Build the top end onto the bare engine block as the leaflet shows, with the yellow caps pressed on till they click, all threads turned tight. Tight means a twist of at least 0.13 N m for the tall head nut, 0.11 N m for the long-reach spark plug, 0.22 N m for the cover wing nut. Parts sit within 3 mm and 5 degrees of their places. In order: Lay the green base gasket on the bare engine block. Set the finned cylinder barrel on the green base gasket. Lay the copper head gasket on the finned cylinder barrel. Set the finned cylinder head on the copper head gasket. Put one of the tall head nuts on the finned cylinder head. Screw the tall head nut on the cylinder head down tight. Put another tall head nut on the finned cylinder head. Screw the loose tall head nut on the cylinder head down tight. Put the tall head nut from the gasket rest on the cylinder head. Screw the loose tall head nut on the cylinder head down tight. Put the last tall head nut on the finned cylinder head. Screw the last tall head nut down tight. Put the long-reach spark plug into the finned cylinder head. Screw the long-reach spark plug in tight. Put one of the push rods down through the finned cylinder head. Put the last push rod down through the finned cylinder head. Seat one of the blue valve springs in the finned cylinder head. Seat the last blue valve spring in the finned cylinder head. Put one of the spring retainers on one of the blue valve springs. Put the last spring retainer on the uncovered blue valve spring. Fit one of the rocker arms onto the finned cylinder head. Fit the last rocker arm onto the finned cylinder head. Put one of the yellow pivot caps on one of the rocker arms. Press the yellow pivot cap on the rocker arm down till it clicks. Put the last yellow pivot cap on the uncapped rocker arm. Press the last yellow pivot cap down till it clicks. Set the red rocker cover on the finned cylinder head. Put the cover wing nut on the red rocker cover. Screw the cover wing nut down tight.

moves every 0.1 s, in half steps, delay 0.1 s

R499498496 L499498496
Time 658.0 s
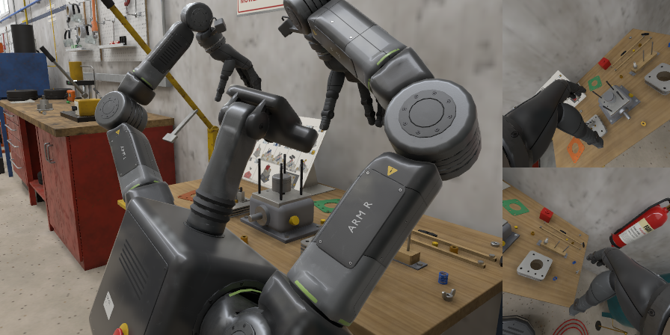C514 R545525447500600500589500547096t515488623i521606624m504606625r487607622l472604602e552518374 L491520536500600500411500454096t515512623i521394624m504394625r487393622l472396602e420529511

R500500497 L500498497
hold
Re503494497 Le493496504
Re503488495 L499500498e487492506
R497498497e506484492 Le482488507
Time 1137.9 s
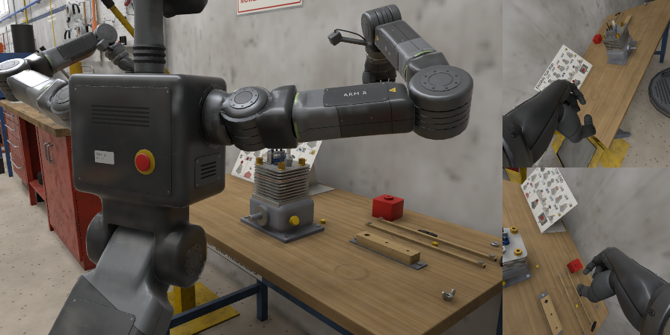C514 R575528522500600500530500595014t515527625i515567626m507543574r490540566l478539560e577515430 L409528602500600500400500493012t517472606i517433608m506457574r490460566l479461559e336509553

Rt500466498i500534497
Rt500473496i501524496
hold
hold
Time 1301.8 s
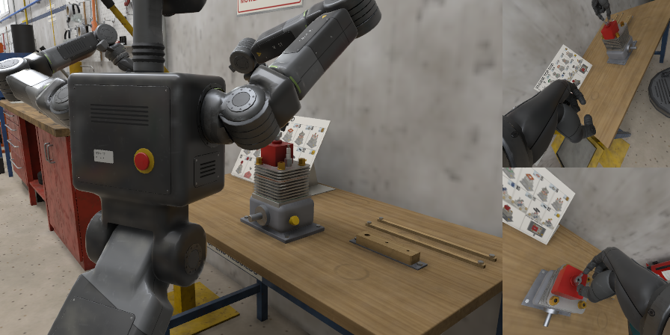C514 R517543550500600500581500558014t515527625i515567625m506543574r490540566l478539559e553472488 L409528603500600500400500493012t517472606i517433608m506457574r490460566l479461559e336508553

R504498498500386500500
R502502499502394499500t500504500i500497500
R504522498502428499500t500506500i500495500
R504538498501464502500i500495500
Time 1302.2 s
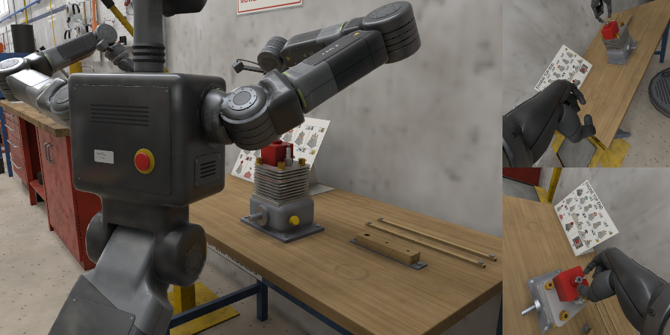C514 R517544550500600501518499598011t515528625i515566625m506544574r490540566l478539559e569485471 L409528603500600500400500493012t517472606i517433608m506457574r490460566l479461559e336508553

R502530499t500502500i500498500
R500512500498508501500t500506498i501494498m500500499r500500499
R499500498500548500500t501508497i502491497m500500497r500500497l500500498e483486539
R498498496500588500500t501509497i502490497l501500497
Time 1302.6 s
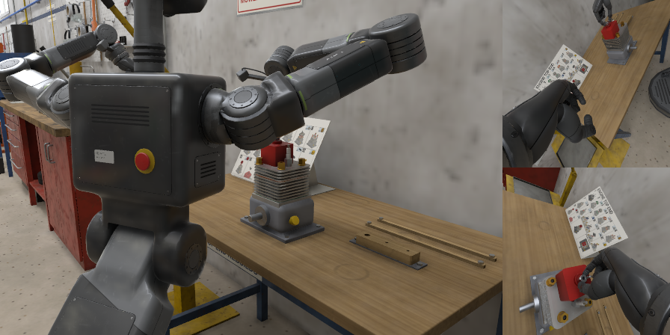C514 R518549550500600500522500598004t515534624i516562625m506544573r490540565l478539559e571489472 L409528603500600500400500493012t517472606i517433608m506457574r490460566l479461559e336508553

R499498498500612500500t501508498m500500497r500500497
R499498498500622500500t502509498i501489497m500500497r500500497l501501498e417440598
R499498498499624498500t503510497i501488496m500500497r500500497l500500498e404438591
R499498498499626498500t504512496i501487496m500500497r500500497l500500498
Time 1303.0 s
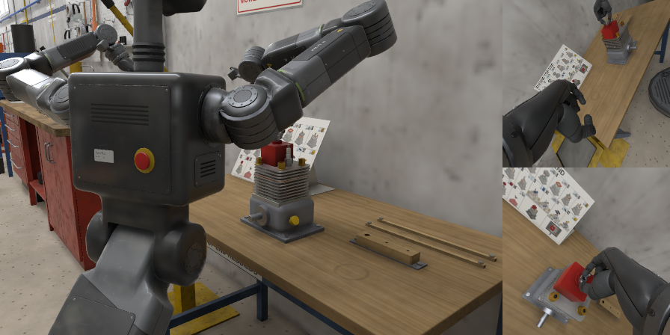C514 R517549550499600500580500561003t513535624i516562625m506544569r490540562l479540556e562482486 L409528603499600500400499493012t517472606i517433608m506457574r490460566l479461559e336508553

R501498497499624498500t504513496m500500497r500500497l500500498
R501498497500624500500i502486496m500500497l501501498
R501498497500624500500
R501498497500624500500t504513496m500500497r500501498l500501498
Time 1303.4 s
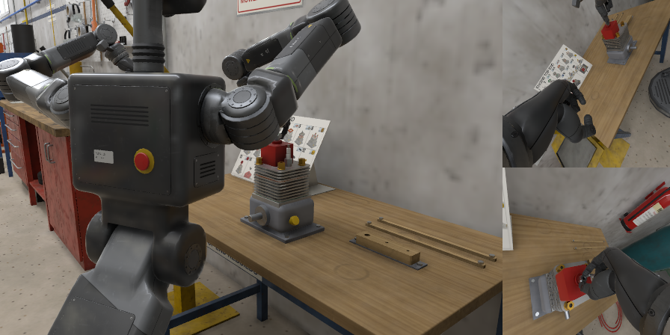C514 R517549550500600501598500478003t514535624i516561625m506544566r490540559l479540553e546477501 L409528603500600500400500493012t517472606i517433608m506457574r490460566l479461559e336508553

R501498497500624500500t504512496i502488496
R502498499500622500500t503510497i501490497m500501498
R502498499500622500500t503508497i501492497r499501499l500501499e500516513
R501500497500622500500t503508498i500493498
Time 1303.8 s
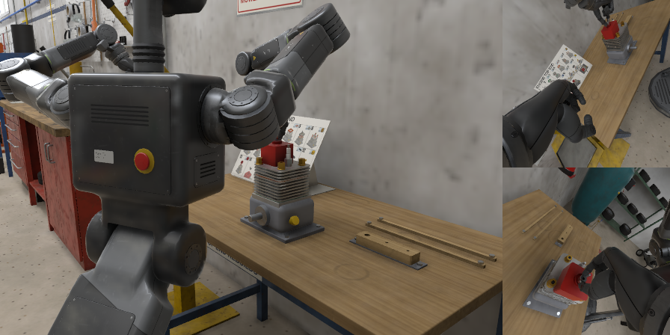C514 R517549550500600500546500411004t514534624i516561625m506545563r490541557l478541552e542481509 L409528603500600500400500493012t517472606i517433608m506457574r490460566l479461559e336508553

R501498497500622500500t503506498i500495498r499501499
R503498496500618500500r500501500e532504475
R503498496500580500500t503505499i501496499m500500501r500501501l500500501
R501498497501534502500t503506499
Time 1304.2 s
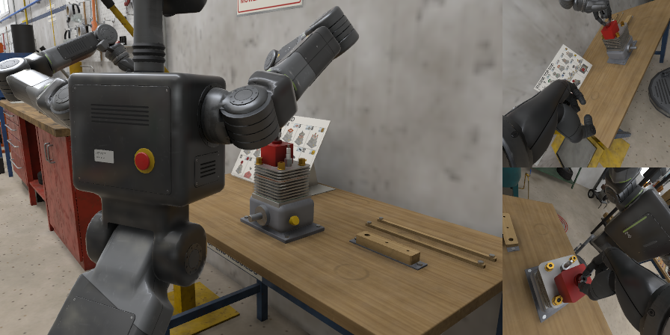C514 R517549550501600499466500406005t515534624i515561625m506545563r490542556l478542551e546483507 L409528603499600500400499493012t517472606i517433608m506457574r490460566l479461559e336508553

Rt503508498i501493498
R501498497r500500499
Rm500500499l501500499
R501490497500496500500t501504499i500496499
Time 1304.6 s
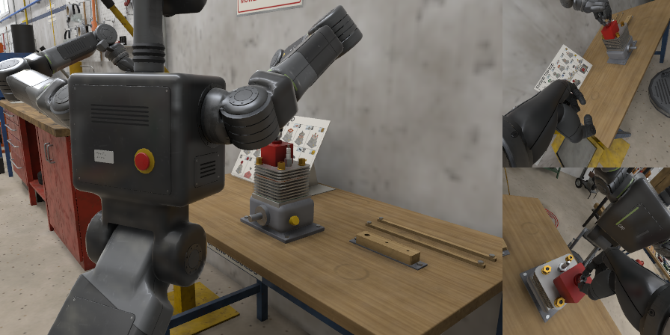C514 R517549550500600500460500409004t515534624i516561625m506545564r490543557l478542552e548483505 L409528603500600500400500493012t517472606i517433608m506457574r490460566l479461559e336508553

R501474497500490500500t500501500i500499500m500500501r500500501l500500501
R500466496500466500500t500499500i500501500m500500501r500500501l500500501
R500472496502426499500t500498500i500502500
R498484496500396500500t500496500i500503500e466490521
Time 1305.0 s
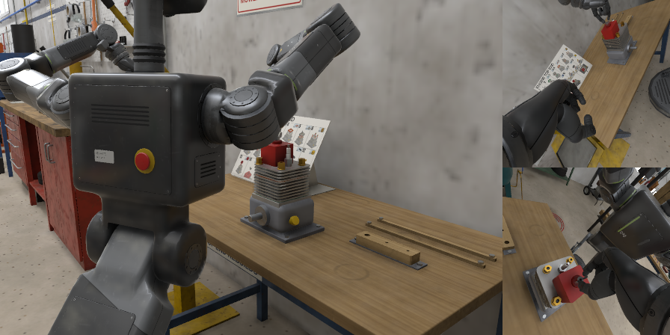C514 R517544550500600500475500403005t515534624i516562625m507545564r490542557l478542552e546482506 L409528603500600500400499493012t517472606i517433608m506457574r490460566l479461559e336508553

R498492496500384500500t500494500i500504500m500498503r500500503l501498503e469486515
R499496498500380500500t500494500i500504500m500499504r500500504l500499503e476478501
R500498496502382499500m500498505r500500504l501497504e480464485
R500498496500380500500m500500507l501498503e480452472
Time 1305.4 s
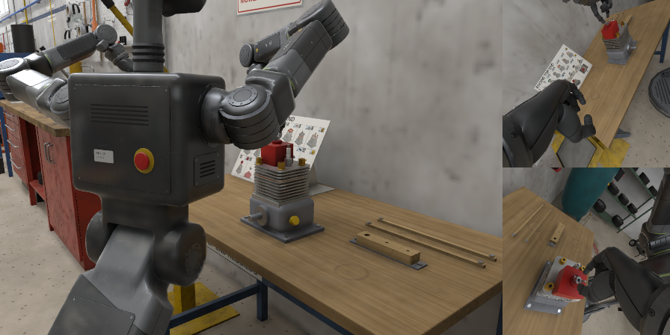C514 R517543550500600500562500422013t515527624i516567625m507543568r490542561l478540555e540477507 L409528603500600500400500493012t517472606i517433608m506457574r490460566l479461559e336508553

R502498495499382498500r500498504l501499504e494454461
R502500495499384498500i499500500
R502498495500382500500m500501502r500498503e542488449
R503498496501384502500
